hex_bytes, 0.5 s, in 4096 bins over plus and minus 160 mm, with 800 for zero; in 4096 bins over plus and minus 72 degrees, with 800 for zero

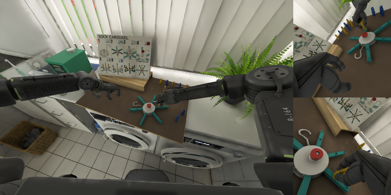R 91 527 393, -2 100 -3, -14 3 99, 5, tips 14 29 104, 19 49 105, 4 45 105, -9 35 47, -18 35 43. L -201 460 401, 0 100 0, -73 0 -68, 36, tips 12 -15 104, 20 -63 105, 6 -64 105, -8 -34 55, -18 -33 50. Base. Head 2 49. Camera 584, 0 76 65, 100 0 0

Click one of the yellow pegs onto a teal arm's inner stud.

8008008008007F87FAFA17EB6EA87382688983F803884848800800800800800800800800800800800800900800800800800800800800800800800800800800800800800800800800800
